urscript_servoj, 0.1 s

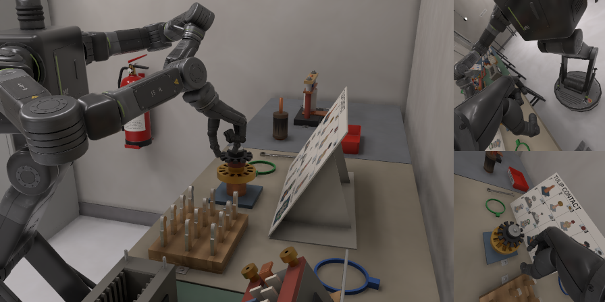R joints 77 50 -72 107 68 -65 26, 504 -166 1064, 0 0 -100, 86 51 0, 17, tips 15 23 125, 15 67 126, 7 43 74, -10 40 66, -22 39 59. L joints 91 54 -74 108 129 -89 -62, 339 170 1152, 0 0 -100, 51 86 0, 30, tips 16 -16 107, 16 -78 108, 6 -43 74, -10 -40 66, -21 -39 59. Torso joints 377. Base. Camera 554 -1136 1430, -5 93 -36, 100 5 -1
servoj([1.3384, 0.8796, -1.2622, 1.8607, 1.1894, -1.1393, 0.4559]) # right
rq_move(210) # right
set_thumb([0.015, 0.023, 0.125]) # right
set_index([0.015, 0.067, 0.126]) # right
set_middle([0.007, 0.043, 0.074]) # right
set_ring([-0.010, 0.040, 0.066]) # right
set_little([-0.022, 0.039, 0.059]) # right
servoj([1.5807, 0.9491, -1.2920, 1.8842, 2.2485, -1.5477, -1.0872]) # left
rq_move(177) # left
set_thumb([0.016, -0.016, 0.107]) # left
set_index([0.016, -0.078, 0.108]) # left
set_middle([0.006, -0.043, 0.074]) # left
set_ring([-0.010, -0.040, 0.066]) # left
set_little([-0.021, -0.039, 0.059]) # left
set_torso([0.377])
set_base([0.000, 0.000, 0.0000])

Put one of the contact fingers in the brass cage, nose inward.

servoj([1.3205, 0.9346, -1.2569, 1.8197, 1.3507, -1.0702, 0.1672]) # right
rq_move(255) # right
set_thumb([0.016, 0.033, 0.123]) # right
set_index([0.017, 0.057, 0.123]) # right
set_middle([0.007, 0.043, 0.073]) # right
set_little([-0.021, 0.039, 0.059]) # right
servoj([1.5814, 0.9478, -1.2925, 1.8833, 2.2482, -1.5481, -1.0866]) # left
rq_move(176) # left
set_middle([0.006, -0.043, 0.073]) # left
set_little([-0.021, -0.039, 0.060]) # left
set_base([0.000, 0.000, -0.0001])
